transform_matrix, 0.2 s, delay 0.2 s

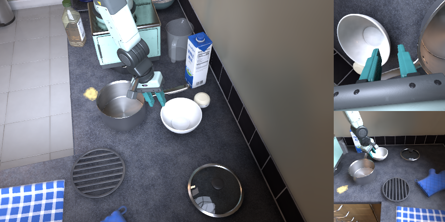R 360 51 111, 14 27 -95, -43 -85 -31, 34. Camera 975 -74 884, -58 15 -80, 24 97 1
matrix: 0.892 -0.431 0.137 0.360 -0.452 -0.849 0.275 0.051 -0.002 -0.307 -0.952 0.111; gripper: 0.034

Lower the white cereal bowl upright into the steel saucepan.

matrix: 0.892 -0.431 0.138 0.361 -0.453 -0.847 0.278 0.054 -0.003 -0.310 -0.951 0.104
